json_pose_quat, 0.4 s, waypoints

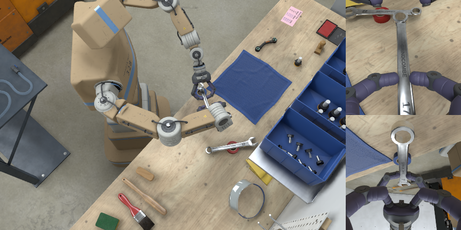R 461 -233 163, -12 66 -75, -98 -17 0, 38, tips 0 -27 129, 0 27 131. L 452 -177 103, 13 -73 -67, -98 -17 0, 12, tips 0 15 130, 0 -13 131. Camera 314 -850 1609, -2 37 -93, 100 -7 -5
{"right": {"position": [0.461, -0.233, 0.163], "rotation": [0.229, -0.715, 0.601, 0.274], "gripper": 0.038, "thumb": [0.000, -0.027, 0.129], "index": [0.000, 0.027, 0.131]}, "left": {"position": [0.452, -0.177, 0.103], "rotation": [0.260, 0.701, -0.587, 0.310], "gripper": 0.012, "thumb": [0.000, 0.015, 0.130], "index": [0.000, -0.013, 0.131]}}

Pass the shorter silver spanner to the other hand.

{"right": {"position": [0.452, -0.186, 0.103], "rotation": [0.196, -0.742, 0.591, 0.249]}, "left": {"position": [0.452, -0.177, 0.104], "gripper": 0.000, "thumb": [0.000, 0.000, 0.120], "index": [0.000, 0.011, 0.113]}}
